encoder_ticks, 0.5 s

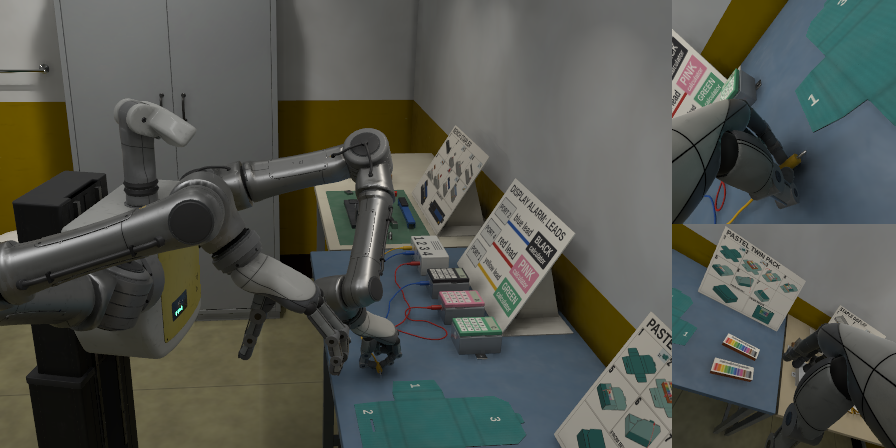R joints 70 120 -46 109 -70 71 -164, 443 -450 377, 0 0 -100, 100 0 0, 104, tips 9 -10 133, 25 112 135, 6 113 135, -11 113 131. L joints 103 34 -110 113 -113 83 -59, 513 116 14, -9 23 -97, -93 -37 0, 0, tips 18 -42 122, 19 -63 122, 7 -47 73, -11 -44 65. Torso joints 678. Base. Camera 619 -1275 886, -13 92 -36, 99 15 1
2842,3416,1520,3286,1256,2860,179,104,9,-10,133,25,112,135,6,113,135,-11,113,131,3221,2439,791,3330,757,2992,1375,0,18,-42,122,19,-63,122,7,-47,73,-11,-44,65,678,0,0,2048

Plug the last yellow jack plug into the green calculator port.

2842,3416,1520,3286,1256,2860,179,104,9,-10,133,25,112,135,7,113,135,-11,113,131,3254,2492,818,3249,898,3059,1380,0,19,-58,115,22,-48,115,7,-48,68,-11,-46,60,678,0,0,2048
